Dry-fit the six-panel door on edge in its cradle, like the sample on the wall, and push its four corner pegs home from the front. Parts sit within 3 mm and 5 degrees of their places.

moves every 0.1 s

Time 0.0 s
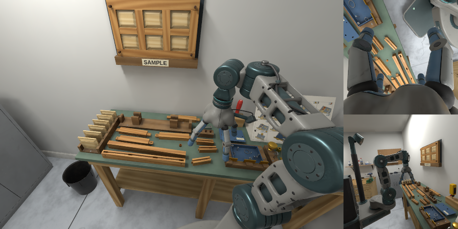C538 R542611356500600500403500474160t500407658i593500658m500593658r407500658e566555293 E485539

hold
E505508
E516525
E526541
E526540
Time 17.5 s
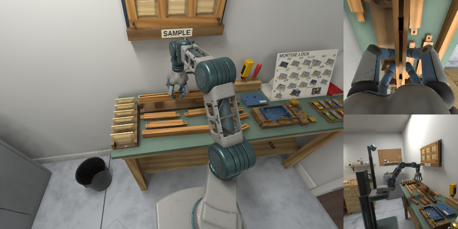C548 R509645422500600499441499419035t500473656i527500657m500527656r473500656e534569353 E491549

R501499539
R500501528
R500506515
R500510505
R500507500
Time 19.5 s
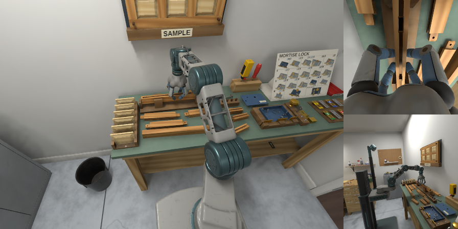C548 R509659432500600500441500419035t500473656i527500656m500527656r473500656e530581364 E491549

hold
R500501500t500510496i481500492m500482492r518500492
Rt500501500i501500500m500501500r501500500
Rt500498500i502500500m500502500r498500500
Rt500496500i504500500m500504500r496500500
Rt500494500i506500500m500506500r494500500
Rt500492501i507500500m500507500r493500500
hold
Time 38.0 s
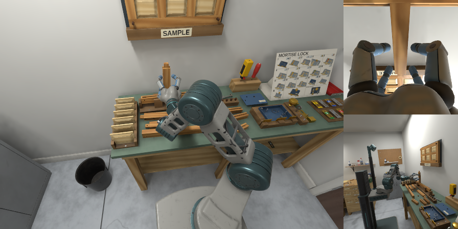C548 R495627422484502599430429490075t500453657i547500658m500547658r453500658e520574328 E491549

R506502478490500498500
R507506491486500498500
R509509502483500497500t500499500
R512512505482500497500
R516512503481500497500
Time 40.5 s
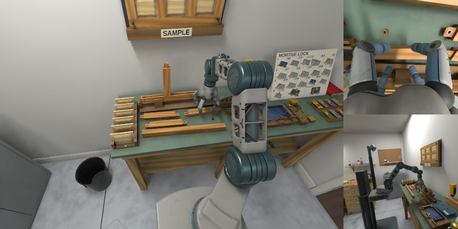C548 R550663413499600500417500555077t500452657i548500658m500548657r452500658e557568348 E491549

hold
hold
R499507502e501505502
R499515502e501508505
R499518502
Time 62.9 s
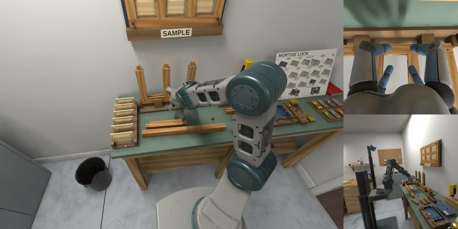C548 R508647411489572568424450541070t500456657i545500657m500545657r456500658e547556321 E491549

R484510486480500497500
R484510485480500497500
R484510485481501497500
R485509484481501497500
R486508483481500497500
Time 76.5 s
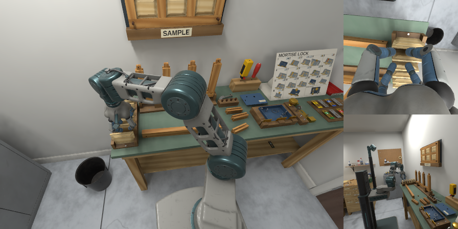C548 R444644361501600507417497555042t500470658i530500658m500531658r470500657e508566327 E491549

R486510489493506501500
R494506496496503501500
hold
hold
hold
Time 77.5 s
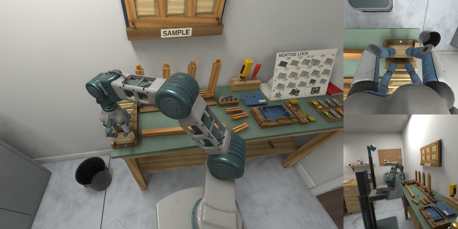C548 R440650358500600500420500560042t500470658i530500658m500531658r470500657e505570330 E491549

R500517500
R500517500
R500516500
R500509500e499505501
Re501503500
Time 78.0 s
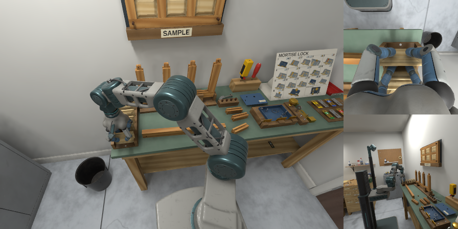C548 R440658358500600500420500560042t500470658i530500658m500531658r470500657e504572331 E491549

hold
Rt500505500i495500500m500494500r505500500
hold
Rt500506500i495500500r505500500
Rt500506500i495500500m500494500r505500500
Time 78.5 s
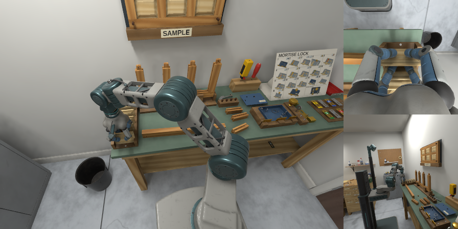C548 R440658358500600500420500560033t500474658i526500658m500526658r473500657e504573331 E491549

Rt500505500i495500500m500494500r505500500
Rt500506500i495500500m500494500r505500500
Rt500502499i499500499m500498499r501500499
Rt500507497i491500496m500490495r509500496
Rt500512494i482500491m500481490r518500491
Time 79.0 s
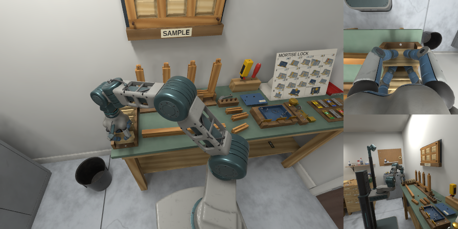C548 R440658358500600500420500560025t500479658i523500658m500522658r477500658e504573331 E491549

Rt500515492i477500488m500476487r523500488
R500497500
R500486500i479500489m500478488
R500473500
R500464500
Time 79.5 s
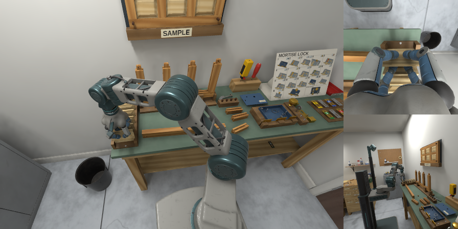C548 R441652358500600500420500560022t500480657i520500657m500521657r479500657e505571330 E491549

R500460500
R500460500
R500461499
R500464500
R500469500
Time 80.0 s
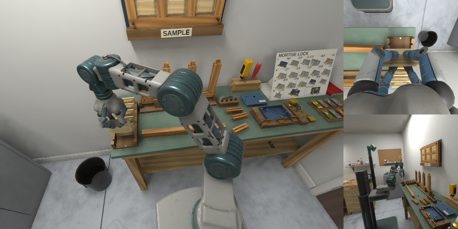C548 R440631358500600500420500560022t500480657i520500657m500521657r479500657e507566329 E491549

R500482500
hold
hold
hold
B501500500
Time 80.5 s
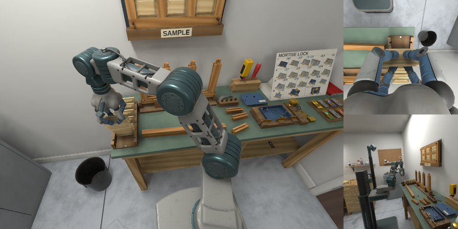C548 R440627358500600500420500560022t500480657i520500657m500521657r479500657e507565329 E491549

B509500500
B523500500
B538500501
B547500502
B550500502
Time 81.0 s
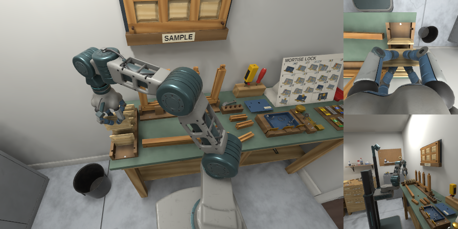C548 R441627358500600500420500560022t500480657i520500657m500521657r479500657e507565326 E491549

B546500502
B537500502
B523500501
hold
hold
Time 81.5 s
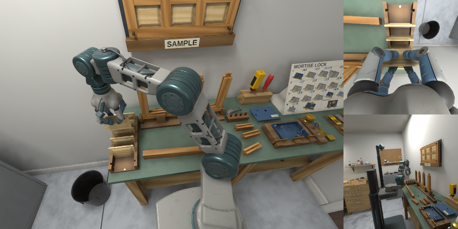C548 R440627358500600500420500560022t500480657i520500657m500521657r479500657e506565329 E491549

hold
hold
hold
hold
hold
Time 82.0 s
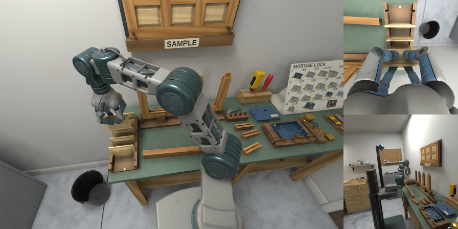C548 R440627358500600500420500560022t500480657i520500657m500521657r479500657e506565329 E491549

hold
R501487500
R502476501
R503478502e499490501
R503485502e500489499
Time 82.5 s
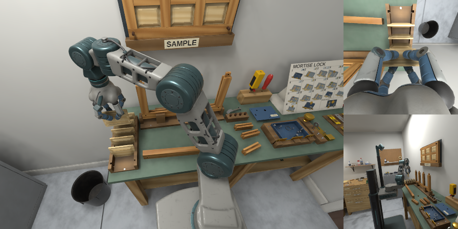C548 R441619359500600500420500560022t500480657i520500657m500521657r479500657e506563329 E491549

R503489502e499489497
R504489502e499490495
R504489503e497490492
R503489502e495490490
R502489503e491490485
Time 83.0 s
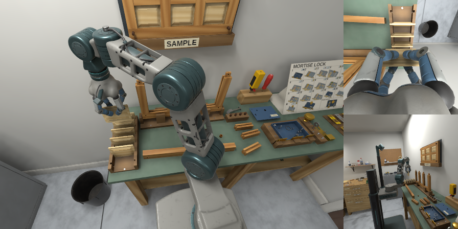C548 R443614360499600500420500560022t500480657i520500657m500521657r479500657e506557325 E491549

R503488503e486491477
R505487504e479493468
R509485505e480496469
R512483505e490498484
R512482507t500513494i480501489m499477488
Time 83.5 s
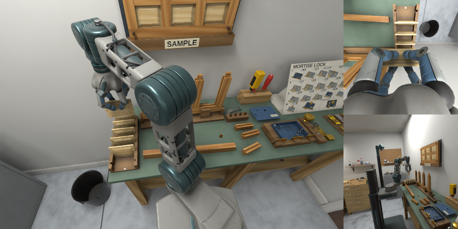C548 R448607362500600500420500560022t500480657i520500657m500521657r479500657e498553312 E491549

R512486510
R517486513
R528481519
R535477526500501500500i480501489m499478488
R537475529
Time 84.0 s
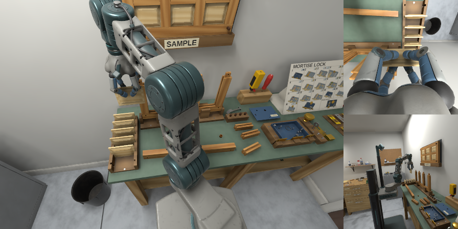C548 R459598371499600500420500560022t500480657i520500657m500521657r479500657e502553317 E491549

R533476527i480501489m499478488
R528478525i480501489m499478488
R524480523501501500500i480501489m499478488
R522483520504501502500i480501489m499478488
R522483519507500503500i480501489m499478488
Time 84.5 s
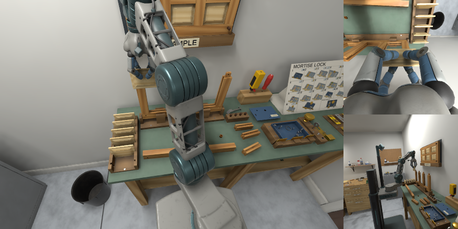C548 R474587384498600502421497561022t500480657i520500657m500521657r479500657e506555326 E491549

R524482521510500504500i480501489m499478488
R521486522509500504500i480501489m499478488
R516495518505500502500i480501489m499477488
R508504514i480501489m499477488
R502511509498500498500i480501489m499478487r521501488
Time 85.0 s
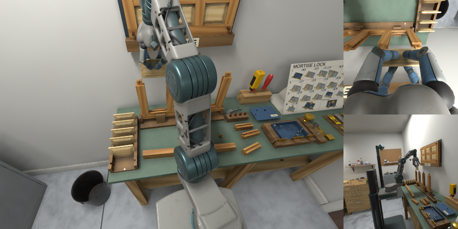C548 R483583394494599513421487560022t500480657i520500657m500521657r479500657e512555329 E491549

R499515506495501497500i480501489m499478487r521501488
R498516505494501497500i480501489m499477488r521501489
R499513504496500498500i480501489m499478488r521501489
Ri480501489m499478488r521501489
Ri480501489m498478488r521501489
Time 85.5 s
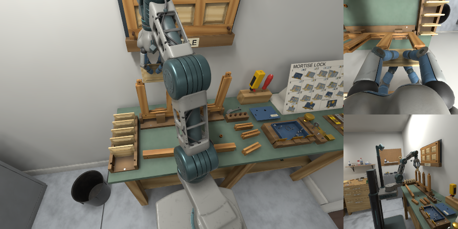C548 R483589396497600506421494561022t500480657i520500657m500521657r479500657e510557333 E491549

Ri480501489m498478488r521501489
Ri480501489m498478488r521501489
R499501500499500500500i480501489m498478488r521501489
R499503500i480501489m498478488r521501489
R499505501498500499500i480501489m498478488r521501489
R499505501497500499500i480501489m498478488r521501489
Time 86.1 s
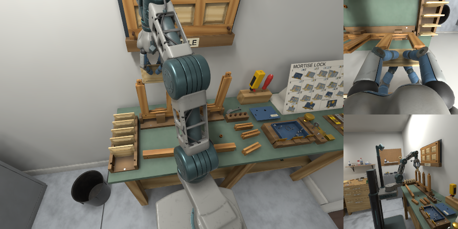C548 R482590396498600504421496561022t500480657i520500657m500521657r479500657e509557334 E491549

R499507502497500499500i480501489m498478488r521501489
R499509502497500499500i480501489m498478488r521501489
R500511501498500499500i480501489m498478488r521501489
R500514501499500499500i480501489m498478488r521501489
R500518500i480501489m498478488r521501489
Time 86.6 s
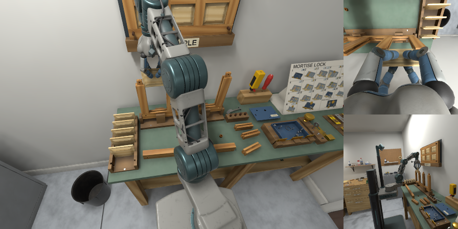C548 R482595397499600500421500561022t500480657i520500657m500521657r479500657e509558336 E491549

R500524500i480501489m498478488r521501489
R500529500i480501489m498478488r521501489
R500532500i480501489m498478488r521501489
R500531500i480501489m498478488r521501489
R500528500i480501489m498478488r521501489
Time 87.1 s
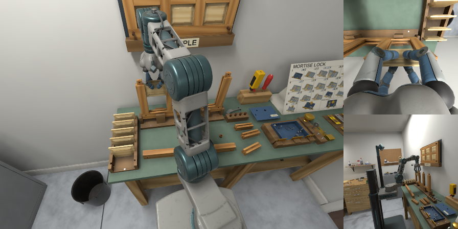C548 R482612397500600500421500561022t500480657i520500657m500521657r479500657e510556332 E491549

R500525499i480501489m498478488r521501489e499499496
R500526499i480501489m498478488r521501489
R500530499i480501489m498478488r521501489
R501533500i480501489m498478488r521501489
R501533500i480501489m498478488r521501489
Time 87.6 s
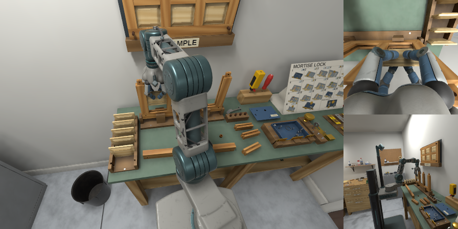C548 R482628397500600500421500561022t500480657i520500657m500521657r479500657e510556331 E491549

R500531500i480501489m498478488r521501489
R500529500i480501489m498478488r521501489
R500520500i480501489m498478488r521501489
Ri480501489m498478488r521501489
R500501499t500512494i480501489m498478488r521501489
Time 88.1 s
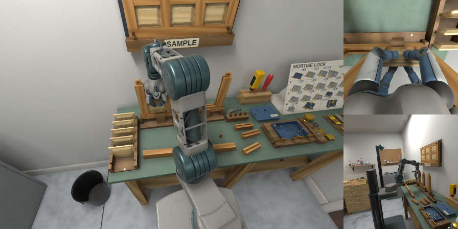C548 R482640397500600500421500561022t500480657i520500657m500521657r479500657e509557333 E491549

Ri480501489m498478488r521501489
Rt500511494i482501490m498480489r519501490
Rt500505498i492500496m499491496r509500496
Rt500499500i501500500m500501500r499500500
Rt500498500i502500500m500503500r497500500
Rt500496500i504500500m500504500r496500500
Rt500494500i506500500m500506500r494500500
Rt500493500i507500500m500505500r494500500
Rt500496500i504500500r497500500
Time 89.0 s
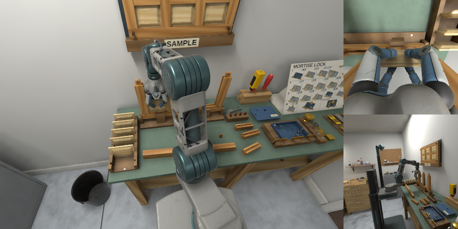C548 R482640397500600500421500561035t500473657i527500657m500527657r472500657e509557333 E491549

Rm500501500
R500489500
R500473500
R501458500
R501449500t500498500i502500500m500502500r498500500
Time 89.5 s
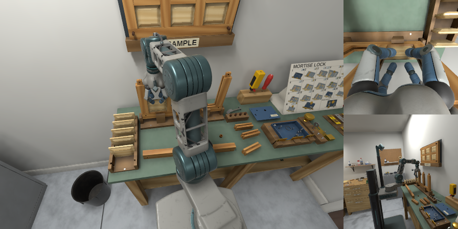C548 R482630397500600500421500561038t500471657i529500657m500528657r471500657e510556331 E491549

R501451499
R501458498
R501463496
R502468490
R502473483
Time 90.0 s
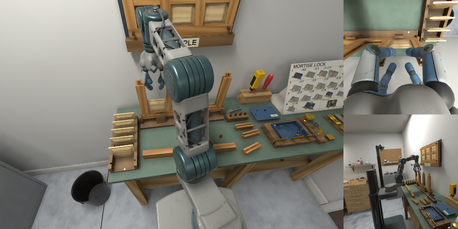C548 R482607395500600500421500561042t500469657i531500657m500530657r469500657e511555329 E491549

R502482474
R500493467
R494504463
R486511462
R483514470
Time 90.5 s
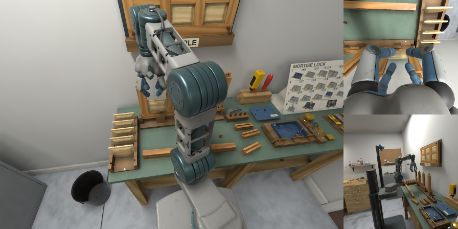C548 R481604379500600500421499561042t500469657i531500657m500530657r469500657e513552314 E491549

R485513480
R486512485
R486511485499499500500
R483512484
R477520479
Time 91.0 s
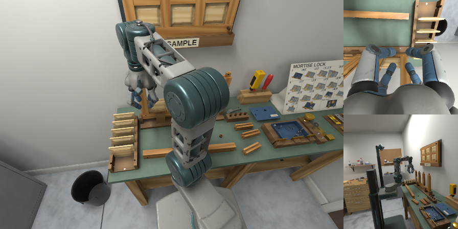C548 R472612368500600500421500561042t500469657i531500657m500530657r469500657e512552308 E491549

R470529473e489500485
R467533469
R468534468
R470534470
R471535471
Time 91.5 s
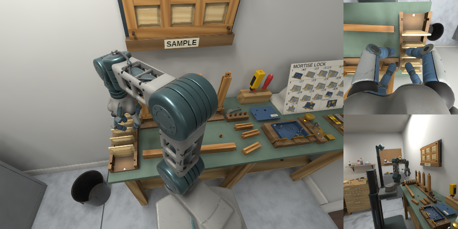C548 R455630352500600500421501561042t500469657i531500657m500530657r469500657e505552302 E491549

R473536471
R476534474
R483528482
R490521489
R496511495
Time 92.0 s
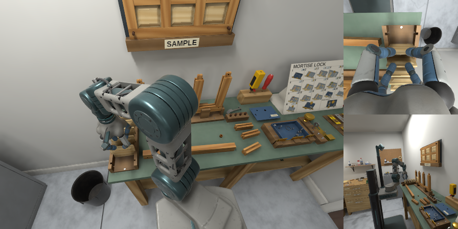C548 R444646340500600499420501561042t500469657i531500657m500530657r469500657e497552302 E491549

hold
hold
hold
hold
R500501501
R500507501500499500500
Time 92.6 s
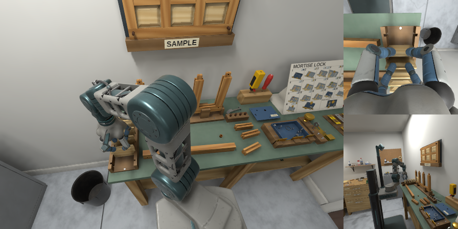C548 R444647340500600499420500561042t500469657i531500657m500530657r469500657e497552302 E491549

R500514501
R500517501
R500517500
R500516500
R500515500
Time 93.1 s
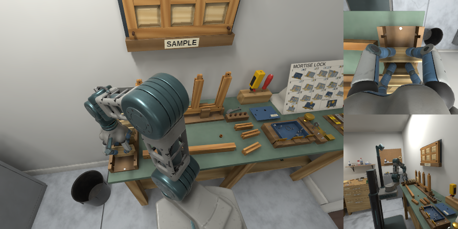C548 R444655340500600499420500560042t500469657i531500657m500530657r469500657e494553305 E491549

R500509500
hold
hold
Rt500504500i496500500m500495500r504500500
hold
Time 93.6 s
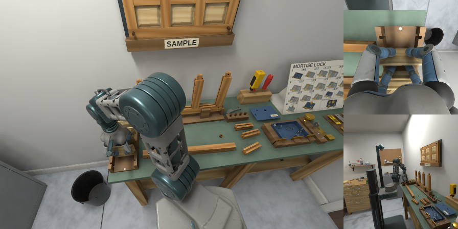C548 R444658340500600499420500560038t500471657i529500657m500528657r471500657e493553305 E491549

hold
Rt500504500i496500500m500495500r504500500
Rt500504500m500495500r504500500
Ri496500500m500495500
Rt500504500i496500500m500495500r504500500
Rt500499501m500500499r504500501
Rt500499500i501500500m500501499
Rt500503498i496500498m500493497r504500498
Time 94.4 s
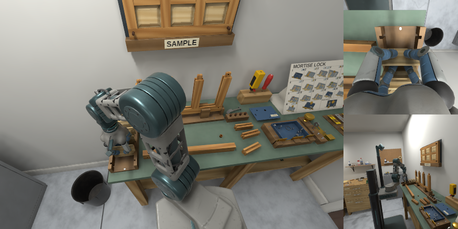C548 R444658340500600500420500560028t500476658i524500657m500523658r477500658e493553305 E491549

Rt500510496i487500494m500484494r511500494
Rt500515493i479500489m500477489r519500489
R500498500t500515493i478500489m500478489r520500489
R500487500
R500475500
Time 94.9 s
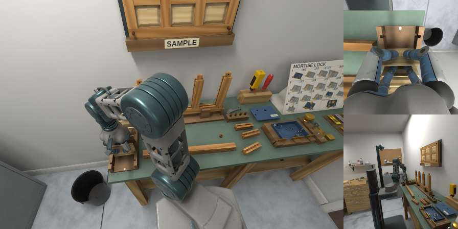C548 R444654340500600500420500560022t500479656i522500656m500520657r480500656e494553304 E491549

R501471499t500513494
R501474500
R500484500
hold
hold
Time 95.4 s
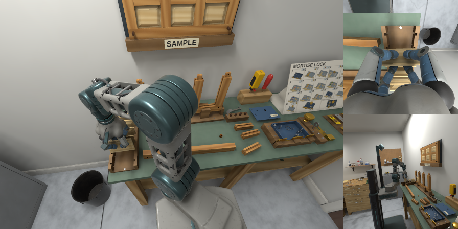C548 R444645340500600500420500560022t500479656i522500656m500520657r480500656e498552302 E491549

R500500500
R501497501
R502486503
R504474507
R510464514
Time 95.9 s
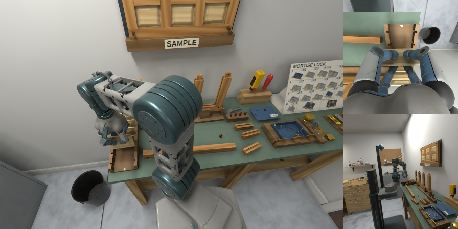C548 R445637342500600500420500560022t500479656i522500656m500520657r480500656e500552301 E491549

R516458522
R521458529
R523459531
R523459531
R523458530
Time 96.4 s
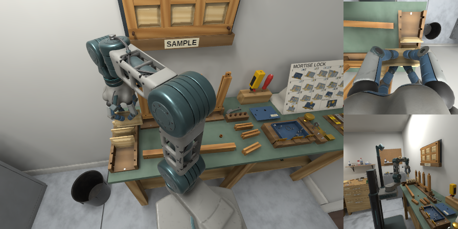C548 R456615357500600500420500560022t500479656i522500656m500520657r480500656e506552305 E491549

R523457527
R524456524
R528457522m501479489
R533461523i479499489m501479489r519499489
R538468526i479499489m501479489r519499489
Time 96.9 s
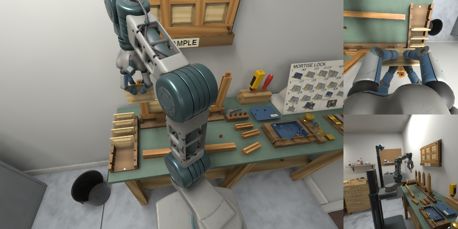C548 R471592370499600500420500560022t500479656i522500656m500520657r480500656e508552313 E491549

R541474528i479499489m501479489r519499489
R543480530i479499489m502479489
R544484531501501500500i479499489m502479489
R546486530504501501500i479499489m502479489
R547488528507500501500i479499489m502479489
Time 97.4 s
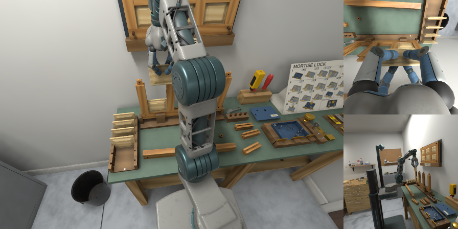C548 R492583385499600502420498560022t500479656i522500656m500520657r480500656e515554324 E491549

R548491527508500501500i479499489m502479489
R546494528507501501500i479499489m502479489r519499489
R539500525505501500500i479499489m502479489r519499489
R531505521i479499489m502479489r519499489
R518510514499500499500i479499489m502479489r519499489
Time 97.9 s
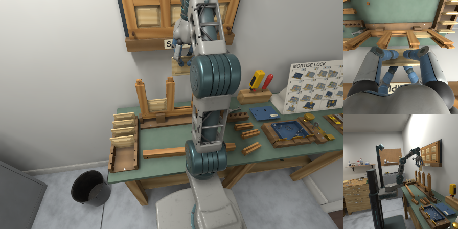C548 R516582399497599511421491560022t500479656i522500656m500520657r480500656e525554330 E491549

R507514510496500498500i479499489m502479489r519499489
R500515507495500498500i479499489m502479489r519499489
R499514505495500499500i479499489m502480489r519499489
R500509502496500500500i479499489m502480489r519499489
Ri479499489m502480489r519499489
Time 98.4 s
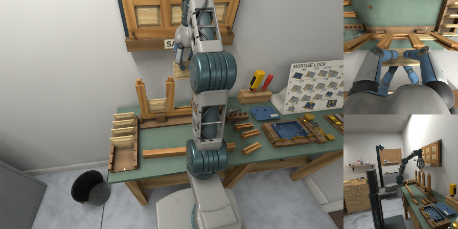C548 R516588402499600503420497561022t500479656i522500656m500520657r480500656e525556336 E491549

Ri479499489m502480490r519499490
Ri479499489m502480490r519499490
R500500500i479499489m503480490r519499490
R499502500500500499500i479499489m503480489r519499489
R498504500499500499500i479499489m503480489r519499489
